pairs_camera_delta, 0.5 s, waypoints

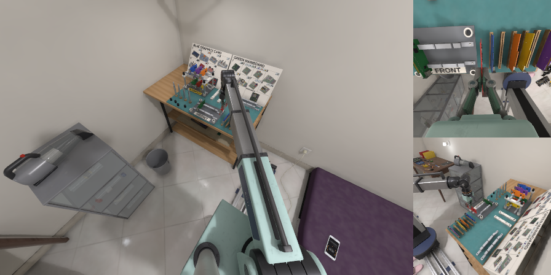R 120 -222 979, 0 57 82, 83 46 -31, 0. Base. Camera 826, 0 -57 -82

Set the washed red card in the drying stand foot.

position x=-105 y=-43 z=+60 rotation rx=+0.0 ry=-0.1 rz=+0.0 grip=-1
